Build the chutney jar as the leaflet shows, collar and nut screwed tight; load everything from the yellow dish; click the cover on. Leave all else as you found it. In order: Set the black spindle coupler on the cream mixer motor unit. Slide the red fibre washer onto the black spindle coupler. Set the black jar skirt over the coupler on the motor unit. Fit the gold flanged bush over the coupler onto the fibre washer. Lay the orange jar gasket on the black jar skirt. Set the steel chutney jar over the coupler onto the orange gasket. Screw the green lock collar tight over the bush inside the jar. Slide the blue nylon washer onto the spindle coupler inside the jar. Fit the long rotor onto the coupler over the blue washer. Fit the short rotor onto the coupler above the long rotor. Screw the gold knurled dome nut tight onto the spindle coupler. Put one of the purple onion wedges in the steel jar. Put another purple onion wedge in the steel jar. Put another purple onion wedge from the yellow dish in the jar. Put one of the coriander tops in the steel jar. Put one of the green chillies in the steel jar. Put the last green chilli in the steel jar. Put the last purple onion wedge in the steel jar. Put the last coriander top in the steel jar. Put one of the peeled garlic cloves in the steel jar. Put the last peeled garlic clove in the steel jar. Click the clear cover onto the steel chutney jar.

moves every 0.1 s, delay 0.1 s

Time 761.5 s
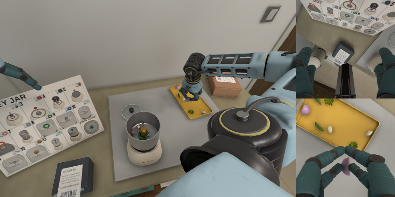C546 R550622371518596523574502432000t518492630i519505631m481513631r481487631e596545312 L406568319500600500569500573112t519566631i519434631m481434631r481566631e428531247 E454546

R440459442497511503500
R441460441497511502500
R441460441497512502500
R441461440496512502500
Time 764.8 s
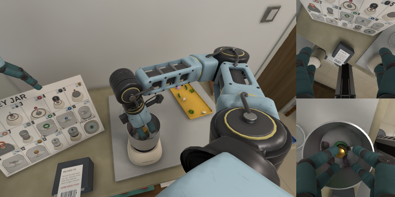C546 R498609319518598509546500411025t518480631i519521631m481520631r481480631e561558340 L406568319500600500569500573112t519566631i519434631m481434631r481566631e428531247 E454546

R534476532499503503500
R550484545499503504500
R559496553498503505500
R562515555499503505500
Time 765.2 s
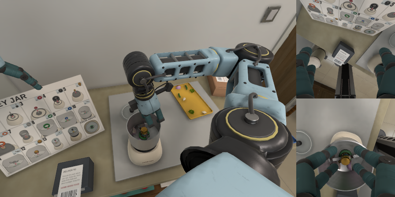C546 R509603330514599507544500410028t518478631i519522631m481522631r481478631e580552330 L406568319500600500569500573112t519566631i519434631m481434631r481566631e428531247 E454546

R562530554499503505500
R561542552499504504500
R561547550499504504500e526489467
R562549549499504504500
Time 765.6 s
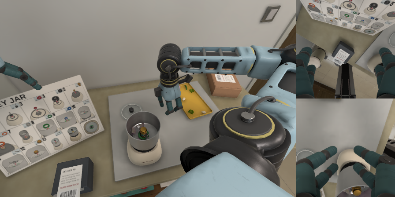C546 R526612347509600503540500408028t518478631i519522631m481522631r481478631e593546316 L406568319500600500569500573112t519566631i519434631m481434631r481566631e428531248 E454546

R563550548500503504500
R564551547500503504500
R563550545500503504500
R556547541500503504500
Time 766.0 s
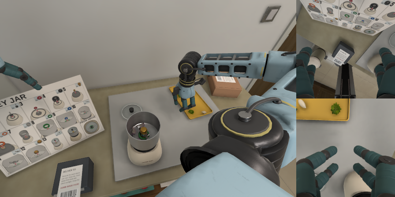C546 R545628362504600501537499407028t518478631i519522631m481522631r481478631e596545313 L406568319500600500569500573112t519566631i519434631m481434631r481566631e428531247 E454546

R548542534500503503500
R534535524
R521528514
R510519506
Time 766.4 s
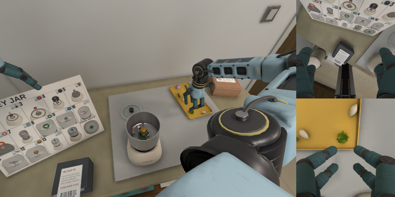C546 R560640373500600499534500406028t518478631i519522631m481522631r481478631e593547316 L406568319500600500569500573112t519566631i519434631m481434631r481566631e428531247 E454546

hold
hold
R500501498500500500500
hold
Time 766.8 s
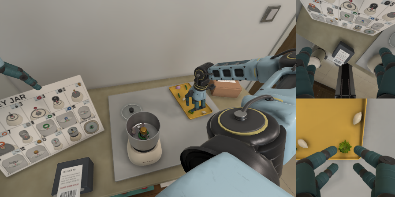C546 R561644374500600500534500406028t518478631i519522631m481522631r481478631e593548317 L406568319500600500569500573112t519566631i519434631m481434631r481566631e428531247 E454546

hold
R501507499
R502515500
R502521500
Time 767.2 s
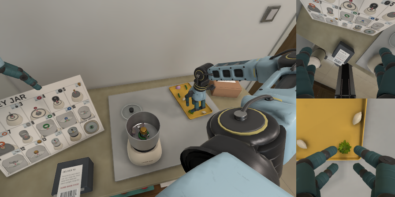C546 R561646374500600500534500406028t518478631i519522631m481522631r481478631e592548318 L406568319500600500569500573112t519566631i519434631m481434631r481566631e428531247 E454546

R501522500
R500521500
R500518499
R500512498
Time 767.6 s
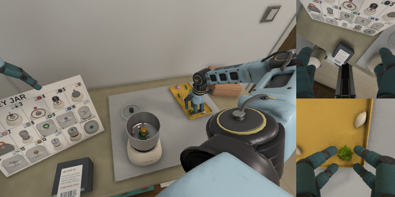C546 R562653374500600500534500406028t518478631i519522631m481522631r481478631e589550321 L406568319500600500569500573112t519566631i519434631m481434631r481566631e428531247 E454546

hold
hold
hold
hold
Rt500504500i500495500m500495500r500505500
